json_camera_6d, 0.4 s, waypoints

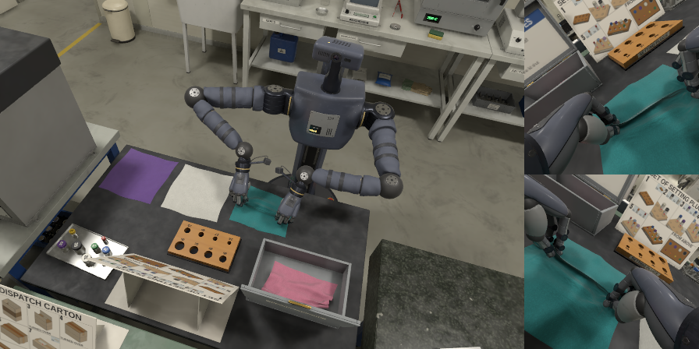R -71 113 1441, 8 70 71, -26 70 -66, 0, tips 11 50 117, 20 39 121, 4 61 123, -12 54 119, -28 49 109. L 70 179 1397, -22 59 78, 42 -67 62, 0, tips 16 -40 125, 22 -54 127, 5 -55 123, -12 -48 122, -28 -50 109. Base. Camera 2005, 6 -63 -77
{"right": {"position": [-0.071, 0.113, 1.441], "rotation": [0.962, 0.137, -0.238, -0.264, 0.705, -0.659], "gripper": 0.000, "thumb": [0.011, 0.050, 0.117], "index": [0.020, 0.039, 0.121], "middle": [0.004, 0.061, 0.123], "ring": [-0.012, 0.054, 0.119], "little": [-0.028, 0.049, 0.109]}, "left": {"position": [0.070, 0.179, 1.397], "rotation": [-0.883, -0.458, 0.102, 0.416, -0.665, 0.620], "gripper": 0.000, "thumb": [0.016, -0.040, 0.125], "index": [0.022, -0.054, 0.127], "middle": [0.005, -0.055, 0.123], "ring": [-0.012, -0.048, 0.122], "little": [-0.028, -0.050, 0.109]}, "base": [0.000, 0.000, 0.000]}

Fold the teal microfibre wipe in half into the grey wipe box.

{"right": {"position": [-0.071, 0.109, 1.437], "rotation": [0.954, 0.152, -0.259, -0.289, 0.703, -0.650], "gripper": 0.000, "thumb": [0.019, 0.072, 0.104], "index": [0.018, 0.025, 0.112], "middle": [0.004, 0.051, 0.120], "ring": [-0.012, 0.053, 0.119], "little": [-0.028, 0.049, 0.109]}, "left": {"position": [0.071, 0.174, 1.391], "rotation": [-0.871, -0.478, 0.114, 0.439, -0.652, 0.619], "gripper": 0.000, "thumb": [0.022, -0.086, 0.096], "index": [0.018, -0.023, 0.111], "middle": [0.005, -0.048, 0.120], "ring": [-0.012, -0.048, 0.122], "little": [-0.028, -0.051, 0.109]}, "base": [0.000, 0.000, 0.000]}
